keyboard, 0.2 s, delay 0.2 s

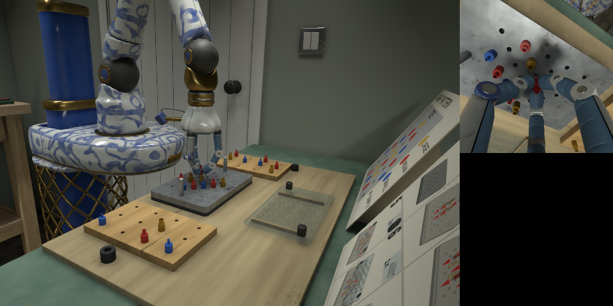R -62 235 667, 0 100 1, 49 0 87, 7, tips 0 -11 146, 10 5 146, -10 6 146. Base. Camera 301, 1 28 96, 100 -3 0

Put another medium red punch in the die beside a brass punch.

> a1 f4 s1 x7 index -1 1 0 middle 0 -1 0
